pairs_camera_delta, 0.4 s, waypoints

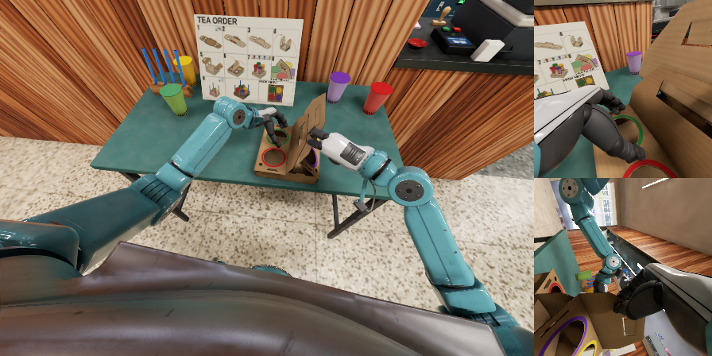R 118 -95 458, -34 -40 85, -76 -41 -50, 0, tips 13 39 124, 21 48 125, 3 52 126. L 49 -156 630, 54 53 66, -25 85 -47, 78, tips 15 0 124, 21 -93 125, 4 -93 126. Base. Camera 533, 0 -51 -86

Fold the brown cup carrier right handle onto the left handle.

R: position x=-17 y=+17 z=+37 rotation rx=+0.7 ry=-3.4 rz=+1.9 thumb thumb_x=+8 thumb_y=+38 thumb_z=-21 index index_x=-3 index_y=-25 index_z=-14 middle middle_x=+3 middle_y=-16 middle_z=-9 | L: position x=+0 y=+6 z=+6 rotation rx=-1.5 ry=-0.4 rz=+0.4 grip=+1 thumb thumb_x=+0 thumb_y=+0 thumb_z=+0 index index_x=+0 index_y=+0 index_z=+0 middle middle_x=-3 middle_y=-1 middle_z=+0
